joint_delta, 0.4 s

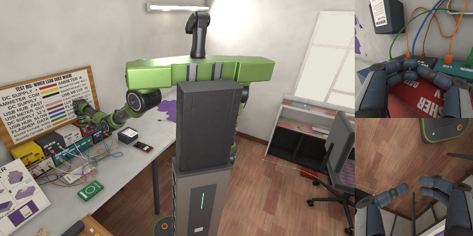R joints 21 -15 132 -39 -101 -118, 317 -385 929, 0 0 -100, 11 99 0, 19, tips 0 -19 130, 12 18 130, -12 18 130. L joints 40 44 54 -8 -98 -98, 595 575 945, 27 -45 -85, -47 71 -53, 0, tips 0 14 128, 12 -2 129, -12 1 124. Torso joints 663. Base. Camera -711 261 1757, 84 -21 -50, -23 -97 2

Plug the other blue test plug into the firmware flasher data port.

R497501499499498501501t500500500i500500500m500500500 L513531434538529490500t500493496i500505497m500501502
